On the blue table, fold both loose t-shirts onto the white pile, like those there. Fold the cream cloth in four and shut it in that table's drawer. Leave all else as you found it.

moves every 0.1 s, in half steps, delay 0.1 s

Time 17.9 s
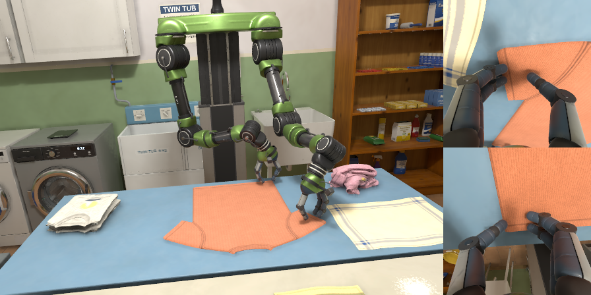C518 R544647574500600500400500492032t500475646i512524647m488524647e456605622 L570647493500600500409500458032t500525646i512476646m488476646e566588585

R498508502 L500506502
R498508502 L498506502
R498508502 L498506502
R498508502 L498506502
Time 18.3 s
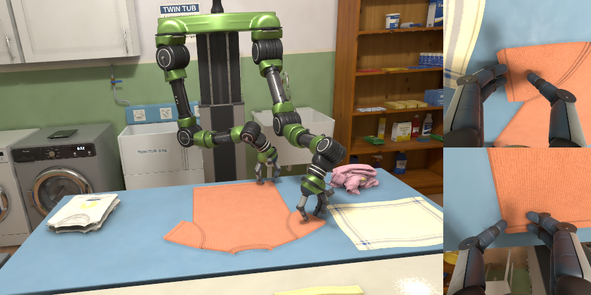C518 R544649574500600500400500492032t500475646i512524647m488524647e456605622 L571648493500600500409500458032t500525646i512476646m488476646e566588584

R498508502 L498506502
R498508502 L498506502
R498508502 L498506502
R498508502 L498506502
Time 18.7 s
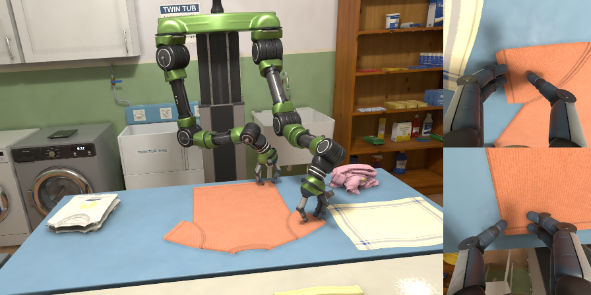C518 R544650574500600500400500492032t500475646i512524647m488524647e456605622 L571650493500600500409500458032t500525646i512476646m488476646e566588584

L498504502
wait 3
R500504502 L498502502
hold
R500506502 L498504502
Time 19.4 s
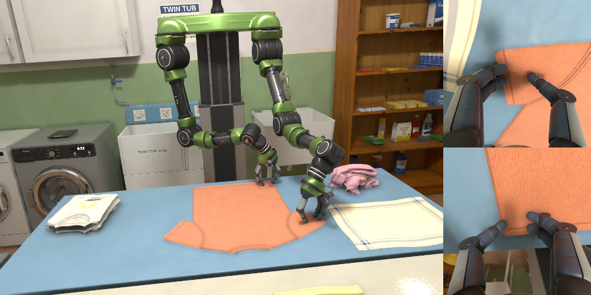C518 R544650574500600500400500492032t500475646i512524647m488524647e456605622 L570650493500600500409500458032t500525645i512476646m488476646e566588584

hold
hold
R498504502 L500504502
Lm500501501
Li500501501
Rm500501500
Ri500501500
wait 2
R498504502t500505500i500496500m500496500 L498504502t500495500i500506500m500506500
R496504502 L496504502
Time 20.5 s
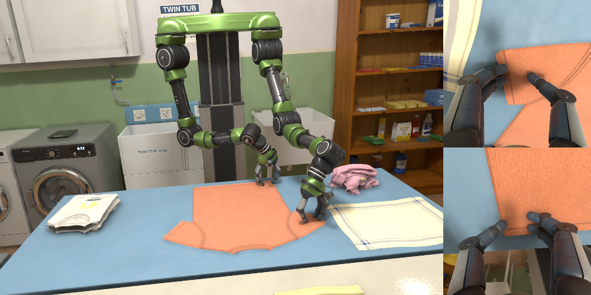C518 R543650574500600500400500492031t500476646i512524646m488524646e456605622 L571650493500600500409500458030t500525646i512477647m488477647e567588584

R494506501t500506500 L494504499t500495500i500506500m500506500
R492506501t500506500i500496501m500496501 L492504499t500495500i500506500m500506500
R492504501t500506500i500496501m500496501 L492504499t500495500i500506500m500505500
R492504501t500506500i500496501 L492504501t500495500i500506500m500505500
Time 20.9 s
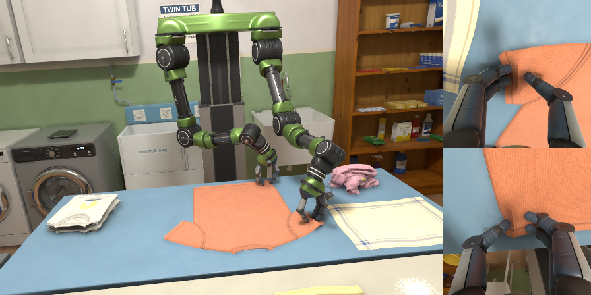C518 R543650574500600500400500492019t500483646i512519646m488519646e455605622 L570650492500600500409500458017t500519646i512484647m488484647e566588584

R492506501t500506500i500495500m500495500 L492506501t500495500i500506500m500505500
R492506501t500506500i500495500m500495500 L492506499t500495500i500505500m500505500
R492506501t500506500i500495500m500495500 Lt500495500i500505500m500505500
R492506501t500506499i500496500m500496500 L494504499t500495500i500505500m500505500
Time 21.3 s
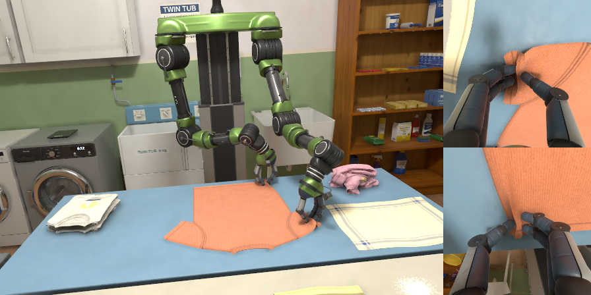C518 R541650574500600500400500492007t500490646i512514646m488514646e455605623 L569650492500600500409500458006t500513646i512491647m488490646e566587583

R494504501t500506499i500496500m500496500 L494504501t500495500i500505500m500505500
R494504501t500506500i500496501m500496501 L494506499t500495500i500505500m500505500
R494504501 L494506501t500495500i500505500m500505500
Rt500506500i500495500m500496500 L496506502t500499500i500506500m500505500
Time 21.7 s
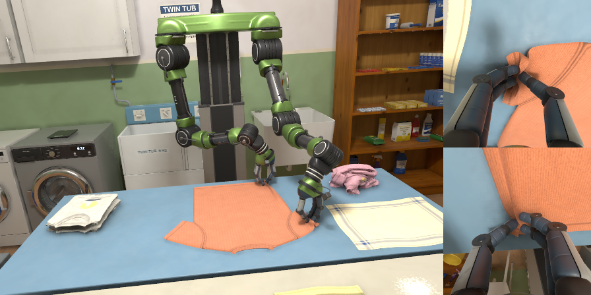C518 R541650574500600500400500492000t500494647i512511647m488511647e454606623 L568650492500600500409500458000t500509646i512494647m488494647e566587583

Rt500502499i500494500m500494500 Li500501499m500506499
Ri500493499 L498506502t500492496i500506497m500506497
R496508502t500505498i500497499m500498499 Lt500481491i500513493m500513493
Rt500516493i500491496m500491496 L498504502t500473484i500521489m500519489
R498508502t500526486i500484492m500484492 Lt500471483i500522488m500521488
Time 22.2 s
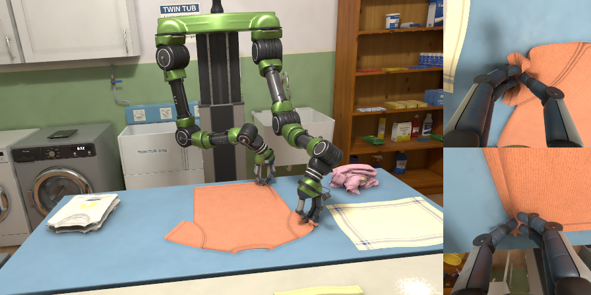C518 R540650574500600500400500492000t500494647i512508647m488509647e454606623 L567650491500600500409500458000t500508646i512496646m488496646e565587583

Rt500531480i500479488m500478488 Lt500472483
Rm500478489
Rt500528481i500479489
Rt500528482m500480490
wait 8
R496502502 L498494504500502498500
R496498502502500498500 L496486504
R494494501 L492472501500506496500
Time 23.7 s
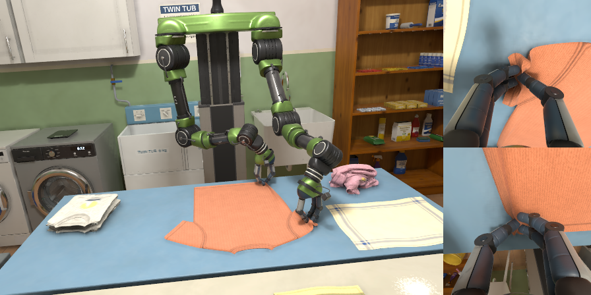C518 R540650574500600500400500492000t500496646i512508646m488508646e454606623 L567650492500600500409500458000t500508645i512496646m488496646e565588583

R494488501501500494500 L486458501500508496500
R492484503501502494500 L482450500500512496500
R492480503501502492500 L478448502500512496500
R492480501501500492500 L476450502500512496500
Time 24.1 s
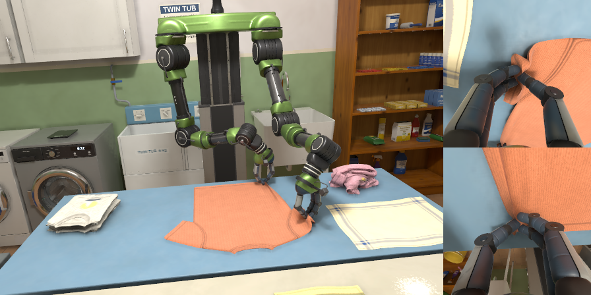C518 R540649574503600501400503492000t500497646i512508646m488508646e452606624 L566644491502600500407502463000t500508645i512496646m488496646e564588583

R490480501501500492500 L472450499501512494500
R490482501501500492500 L468454499503514492500
R488482501501500490500 L464456501503514490500
R486484501501500490500 L460460500503514490500
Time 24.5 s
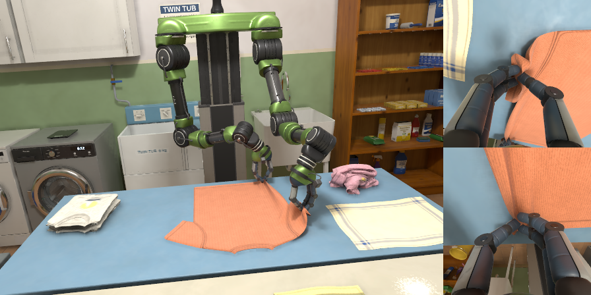C518 R539646574507600501401507493000t500497646i512508646m488508646e450606626 L561637491506600501405506469000t500508645i512496646m488496646e562587581

R486484501501500488500 L456464500503514490500
R484486501501500488500 L454466500503514488500
R484488501501500488500 L452470500503514488500
R484490501501500490500 L452472500503514488500
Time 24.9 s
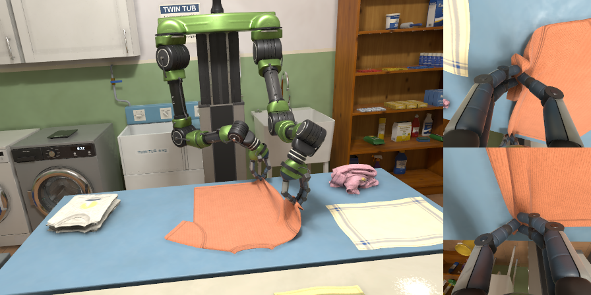C518 R536643573514599502401515493000t500497646i512508646m488508646e447606628 L554630491513599502403513478000t500508645i512496646m488496646e558585580

R484490501501500490500 L450476500503512490500
R484490501499500490500 L448478499503512490500
R484492501501500490500 L448482501503512492500
R486494501501500490500 L452486502501510492500
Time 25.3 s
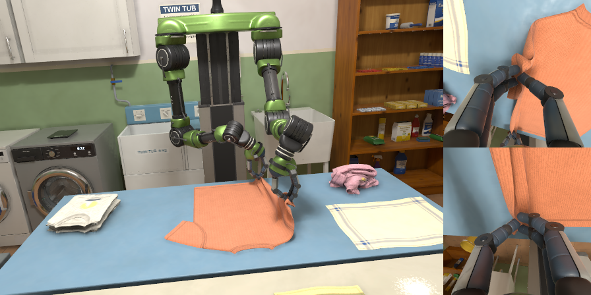C518 R534642573519598502402519493000t500497646i512508646m488508646e444607630 L547627491518598502403518484000t500508645i512496646m488496646e553584577

R488494501 L460488500501508492500
R490496501501500494500 L468490501501506494500
R492498501 L478494500
L486496503
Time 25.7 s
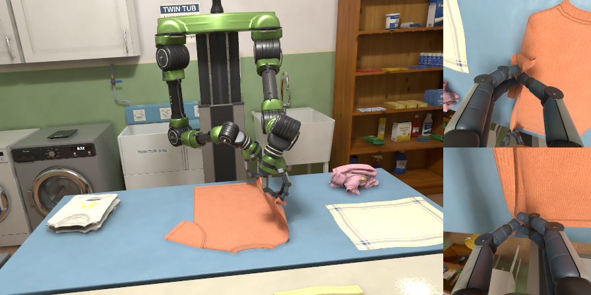C518 R532641573523597503403524493000t500497646i512508646m488508646e443607632 L541626490522598502403522488000t500508645i512496646m488496646e550583576

L494498501500502500500
L498498502
hold
hold
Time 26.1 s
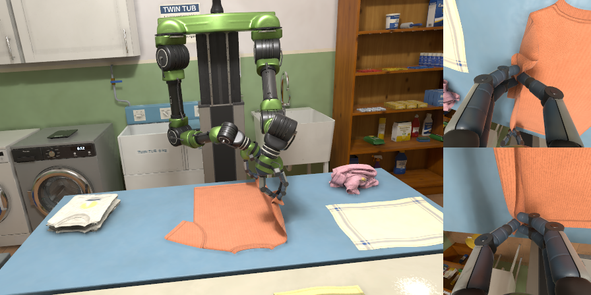C518 R532641573524597503403524493000t500497646i512508646m488508646e443607632 L540625490522598502403522490000t500508645i512496646m488496646e550583576

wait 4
R498498502498500498500 L492500503500502498500
R494498503498500496500 L482500502502502496500
R488500503499500492500 L468500501503506492500
R484500503501500490500 L456502500503508490500
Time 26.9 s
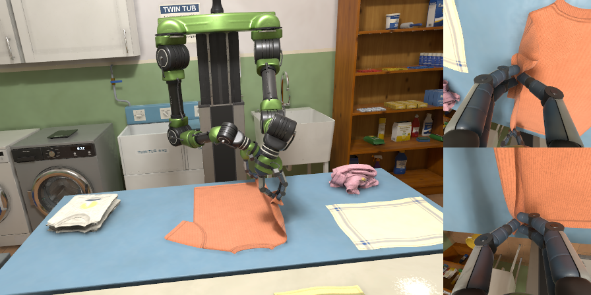C518 R532641573525597502404525493000t500497646i512508646m488508646e442606633 L538626490523597502403523490000t500508645i512496646m488496646e548582576

R480500500501500490500 L448506499503510488500
R480500500501500488500 L446508499503510488500
R482500500499500488500 L444510499503510488500
R482502500499502488500 L446514499503510488500
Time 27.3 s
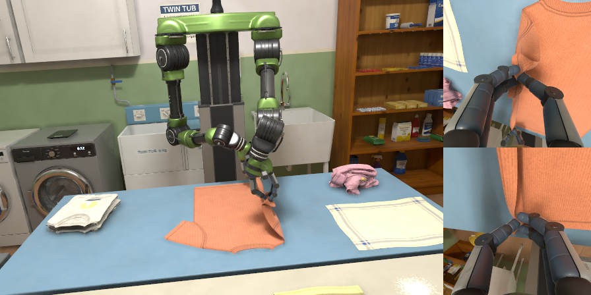C518 R529641573531595503405531493000t500497646i512508646m488508646e439606636 L530627490529596503404529496000t500508645i512496646m488496646e543580574

R482502500499502488500 L448516499503510488500
R482502500499500486500 L448518499505510488500
R480504500501500486500 L450520500505510486500
R482506500501500486500 L450522500505512488500
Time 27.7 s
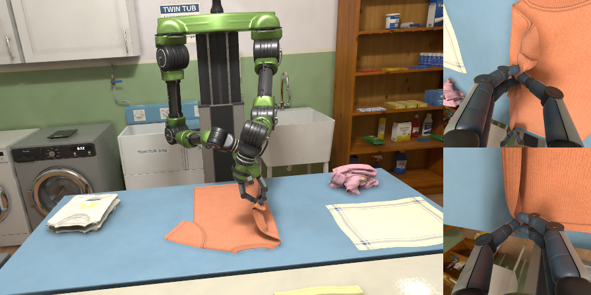C518 R526641573538593502408538493000t500497646i512508646m488508646e437606640 L522630490536593503407536502000t500507645i512496646m488496646e537576571

R482508500501500488500 L454528500503510488500
R484510503499500488500 L456532500503510490500
R486512503499500488500 L460536500503508492500
R486512501501500490500 L464538499505508492500
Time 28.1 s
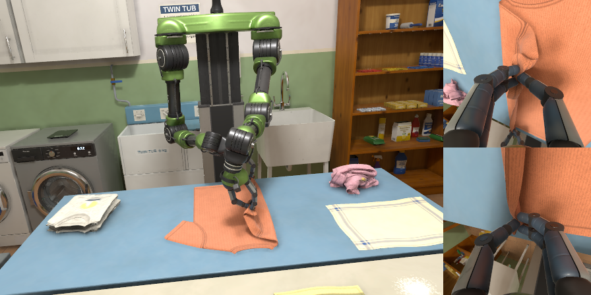C518 R523643572544590503411544493000t500497646i512508646m488508646e436606643 L515634489542591504409542508000t500507645i512496646m488496646e532571568

R488514501501500490500 L468542499505508492500
R488516501501500490500 L472544499503508492500
R490516501501500492500 L478536500
R494512501501500492500 L486526505500504496500e474410453
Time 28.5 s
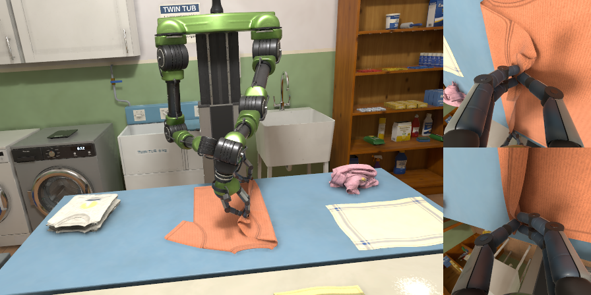C518 R521645572549587503413549494000t500497646i512508646m488508646e436605645 L510641488546589504412545513000t500507645i512496646m488496646e526560562

R496508502 Le481424462
L499504506500502500500
hold
hold
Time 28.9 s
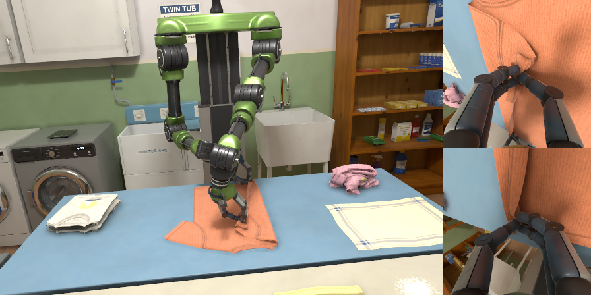C518 R520646572552585504415552494000t500497646i512508646m488508646e436605645 L508644488547588504413547514000t500507645i512496646m488496646e524551558

hold
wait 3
Rt500523485i500482491m500483491 L502496504500500500500t500477486i500518490m500517491
R502498502t500506493i500495496m500496496 Lt500492494i500503496m500502496
Rt500486499i500510500m500511500 Lt500511500i500486500m500486500
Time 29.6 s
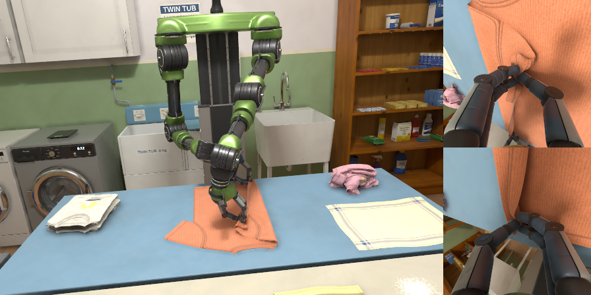C518 R520646572552585504415552494000t500496645i512509646m488508646e436605645 L508644488547588504413546515000t500508645i512496646m488496646e524551558

Rt500481500i500515500m500516501 Lt500518501i500481501m500480501
Rt500476502i500517501m500518502 Lt500520502i500479501m500479502
Rt500486501i500511501m500511501 Lt500512501i500488501m500488501
Rt500494500i500504500m500504500 Lt500504500i500495500m500496500
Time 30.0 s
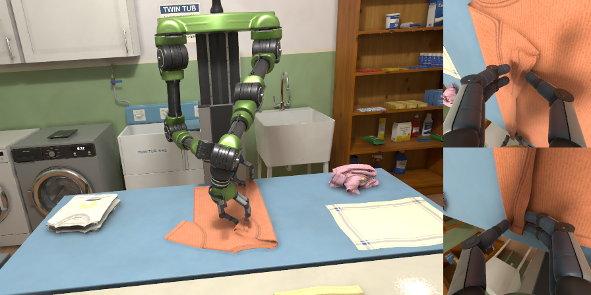C518 R521646572552585504415552494032t500475645i512524646m488524647e436605645 L508644488547588504413546515032t500525646i512476647m488476647e524551558

hold
Rt500501500 Lt500499500
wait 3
R494496501500500504500 L494494503500498504500e507532517
R484494501499500508500 L483488507499498510500e513566531
R472490499499500514500 L473482510496496518500
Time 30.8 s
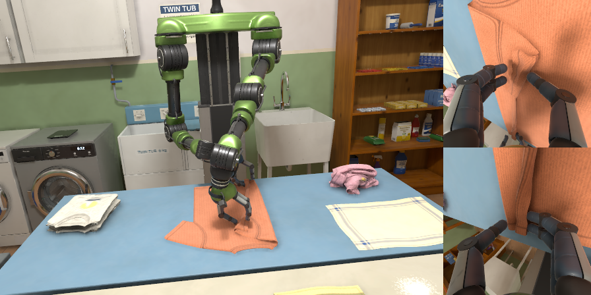C518 R520646572551586504414551494032t500475645i512524646m488524646e436605646 L507644488546589504412545514032t500525645i512476647m488476647e525555560

R462486499498500518500 L467476511496496524500
R454480498498500522500 L473472512496494526500
R448478497496500524500 L481468512494494528500
R442474493494500524500 L491466515494492526500
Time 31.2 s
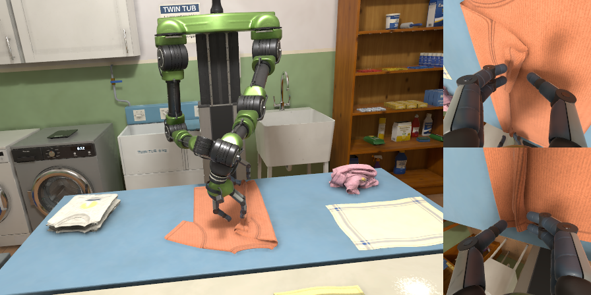C518 R514644572543590503410543493032t500475645i512524646m488524646e436605647 L502640489535594503407535511032t500525645i512476647m488476647e528568567

R437470490492500523500 L498462518492492521500
R435466488492502523500 L506460521492492519500
R433464486490502525500 L510458523492492517500
R433464484490502523500 L516458526492492517500
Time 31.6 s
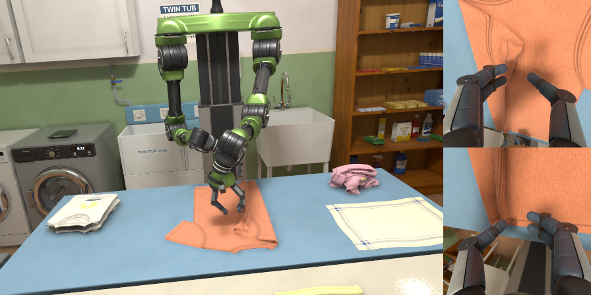C518 R503639570531595499405531492032t500475645i512524646m488524646e436605648 L502635492523597500403523506032t500525645i512476647m488476647e533578574

R435462482490502523500 L520458528493492515500
R435462482490502521500 L523460530493492515500
R438460480492502521500 L527460531493492515500
R438460478492502519500 L533460533493492513500
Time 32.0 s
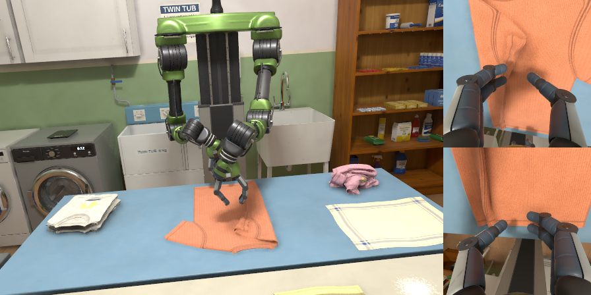C518 R492634567520598493402519492032t500475645i512524646m488524646e438605648 L504628496514599496401514500032t500525645i512476647m488476647e538585581

R438460478492502519500 L537460533493492513500
R438460476492502519500 L543460534495492514500
R440460479492500519500 L547460534495494514500
R448464479493500515500 L545464530495494512500
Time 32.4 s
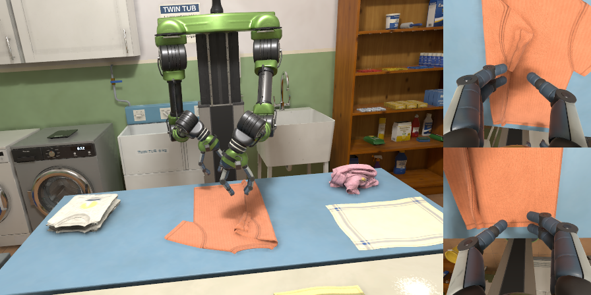C518 R482627563509599489401509492032t500475645i512524646m488524646e440605645 L510622500506600493400506496032t500525645i512476647m488476647e543590587

R455468482495500514500 L542470528
R465476487495502510500 L534476521497496506500
R475482490497502508500 L525482516
R484488495 L515490509
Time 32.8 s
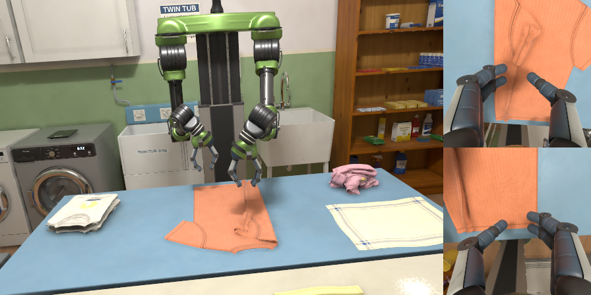C518 R475623559503599485400502492032t500475645i512524646m488524646e441606642 L516617504502600490400501493032t500525645i512476647m488476647e546593591

L507494507500500502500
R498498502500500502500 L504498504
hold
hold
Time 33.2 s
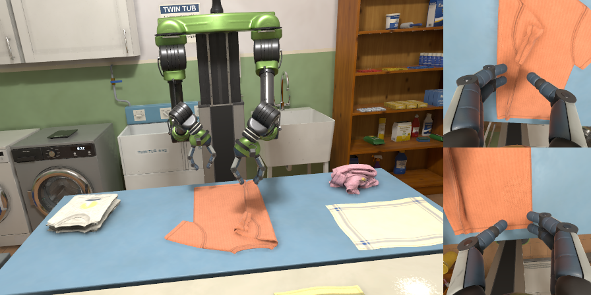C518 R473622559501599485400500493032t500475645i512524646m488524646e441606642 L518617505501600490400500493032t500525645i512476647m488476647e546593591

hold
R493496487i500501500 L500498518t500499500i500501500
R482494472500502500500t500503500i500498500m500497500 L501500534498500500500t500496499i500503499m500503499
R468492449500504500500t500501500i500499500m500499500 L501500560t500499500i500501500m500501500
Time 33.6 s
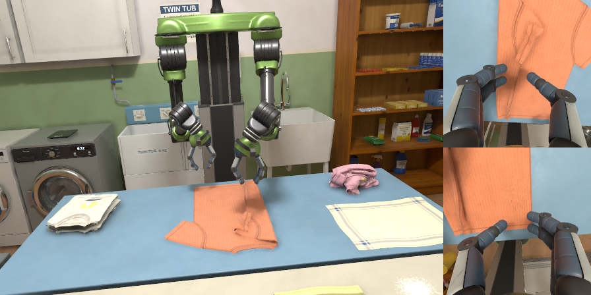C518 R472622557501599485400500493032t500475645i512524646m488524646e442606640 L518617507501600490400500493031t500524645i512476647m488476646e547594593

R458490432500506498500t500504499i500497499m500497499 L501502578i500501500
R451490419498508498500t500499500i500500501m500500501 L500504592498498500500
R449490415498508498500 L497506598498498500500
R450490413500510500500m500501501 L495508600496500500500
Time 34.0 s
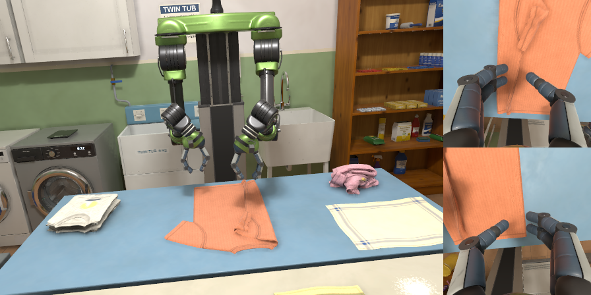C518 R465620545502599485400501497029t500477645i512523647m488523647e443607629 L518617520501599488400500492030t500524645i512477646m488477646e548600604

R450492411500510500500 L493510600
R452494409500510500500 L491512598498500500500
R456494406498510500500 L489514595498500500500
R464496404498510500500 L488516593498500500500
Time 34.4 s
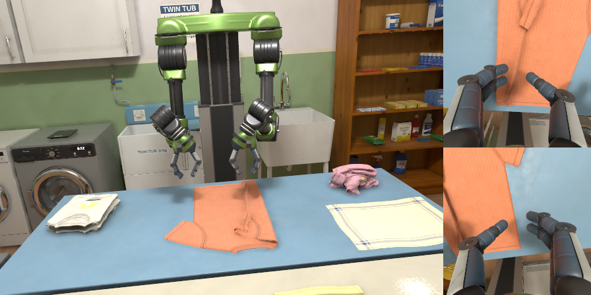C518 R458619531501599485400502502030t500476645i512523647m488523647e443605615 L516619535501599487400500492030t500524645i512477646m488477646e549604619

R473496403500512498500 L484520591498500500500
R481500402502512498500 L474522584500500500500
R489506401506514499500 L463526579504500500500
R494516405506514501500 L447530572508500501500
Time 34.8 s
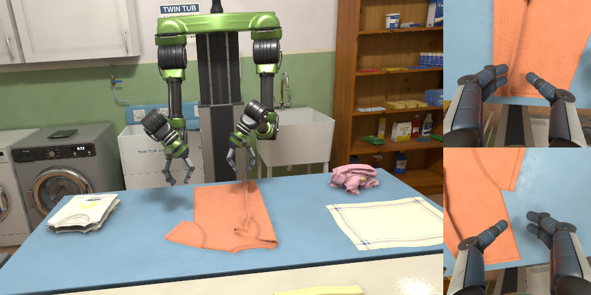C518 R454620515501599487400503509030t500476645i512523647m488523647e441602601 L512623549501599486400500492030t500524645i512477646m488477646e551606632

R498524411508514501500 L436532567510500501500
R499530422508514501500 L427534558510500501500
R498534432506512501500 L419534553510500501500
R499538440506512501500 L414534546508500503500
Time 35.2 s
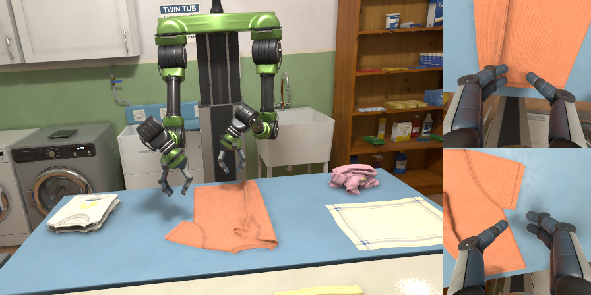C518 R453624501500600492401502516030t500476645i512523647m488523647e441597590 L501628558501600491400501492030t500524645i512477646m488477646e552607636

R501540446506510501500 L412534540508500503500
R501542448506510501500 L410534536506500503500
R500542452504510500500 L409534532506500501500
R500544456504510500500 L405534528506500503500
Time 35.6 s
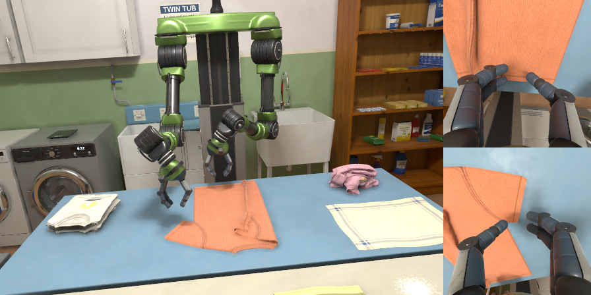C518 R453631492500600496402501522030t500476645i512523647m488523647e441593583 L487634564501600495400501492030t500524645i512477646m488477646e551606635

R502544460504508498500 L408534524506500503500
R501540466504508498500 L416530519506500503500
R502534474504506500500 L430526514
R502524482502506500500 L447520509504500502500
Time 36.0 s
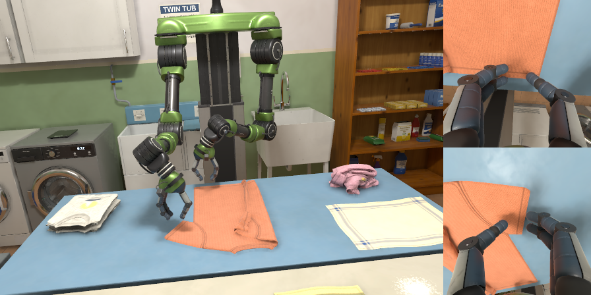C518 R453638486500600499404501526030t500476645i512523647m488523647e441590577 L473639567501600499400501492030t500524645i512477646m488477646e546606631

R503518488 L461514507
L478508504
hold
R500500500 L496500504500500500500
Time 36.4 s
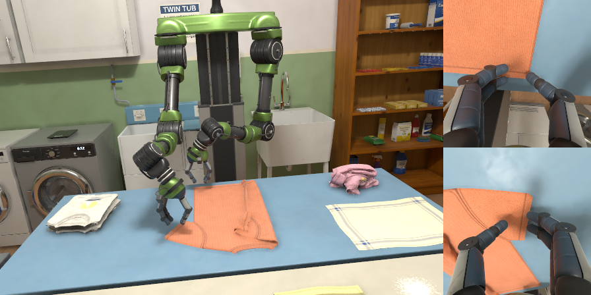C518 R453641484500600500404500528030t500476645i512523647m488523647e441589576 L468641568500600500400500492030t500524645i512477646m488477646e544606630

hold
hold
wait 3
R504498502
L504500500
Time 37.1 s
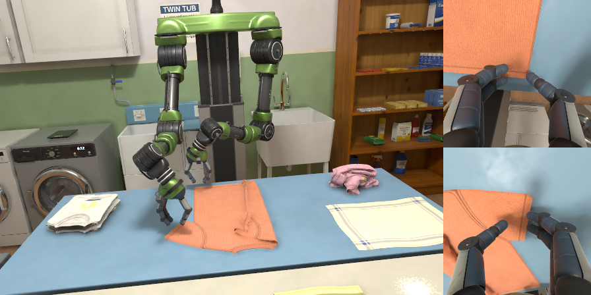C518 R453641484500600499404500528030t500476645i512523647m488523647e441588576 L468641568500600500400500492030t500524645i512477646m488477646e544606629

hold
hold
hold
hold
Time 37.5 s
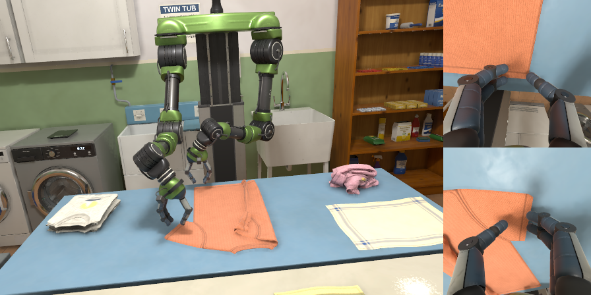C518 R454641484500600499404500528030t500476645i512523647m488523647e441588576 L468641568500600500400500492030t500524645i512477646m488477646e544606629

R502502502 L502502504
R502508502 L502508504
R502516502 L502516504
R504522502502500500500 L502524504
R504528500 L499528506
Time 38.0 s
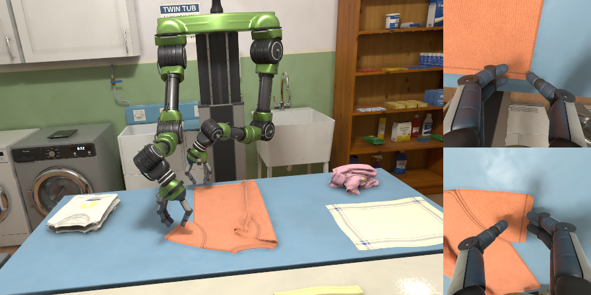C518 R454643484500600500404500528030t500476645i512523647m488523647e441588576 L468643568500600500400500492030t500524645i512477646m488477646e545606630

R504528500 L499528506
R502526500 L500524504
R502522500 L502522504
R502516500 L502516504
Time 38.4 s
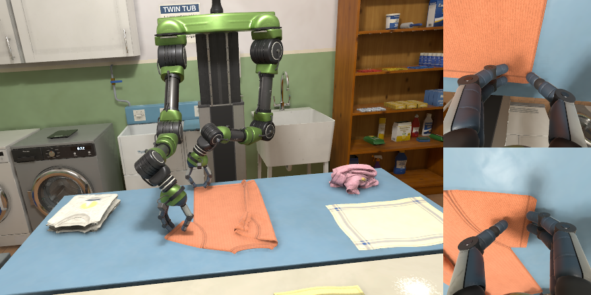C518 R454648484500600501404500528030t500476645i512523647m488523647e441588575 L468648569500600500400500492030t500524645i512477646m488477646e545606631

R502510500 L502512504
R502506502
hold
hold
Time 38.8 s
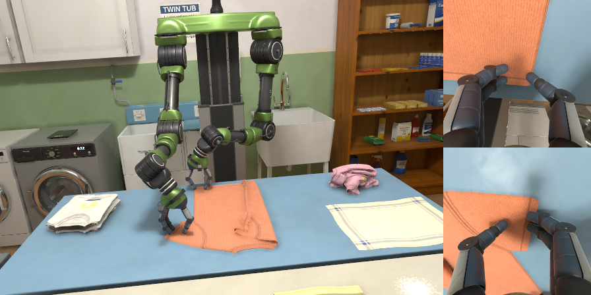C518 R454649484500600500404500528030t500476645i512523647m488523647e441588575 L468649569500600500400500492030t500524645i512477646m488477646e546606631

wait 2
R502500502 L500502502
R502504502 L500504502
R502506502 L500506502
R502506502 L502506500
